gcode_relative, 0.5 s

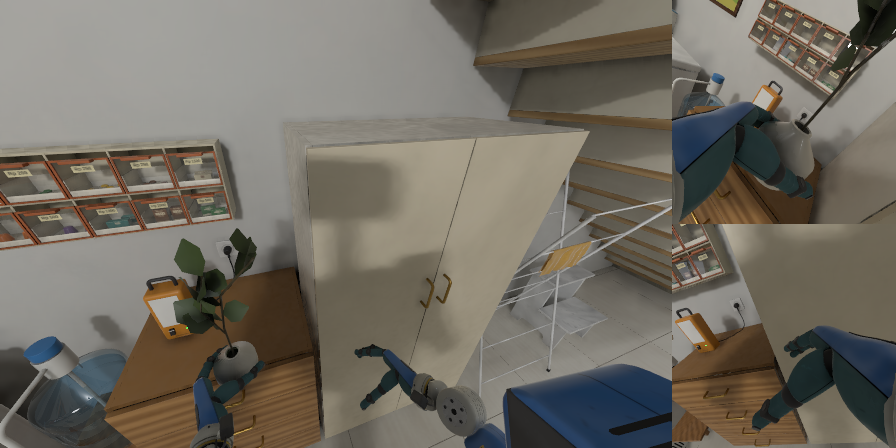R 399 -182 1037, 25 80 -55, 96 -30 0, 96, tips 15 -12 123, 21 106 124, 4 106 125. L 482 93 1125, 78 -58 -22, -60 -80 -1, 78, tips 14 5 124, 21 -88 125, 3 -87 126. Base. Head -18 30. Camera 138 -28 1648, 82 -27 -50, -31 -95 0

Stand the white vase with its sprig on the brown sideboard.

T1 G91 G1 X0.5 Y0.0 Z-46.1
T2 G91 G1 X0.1 Y0.1 Z-45.4 A0.0 B0.0 C0.0 S62.9
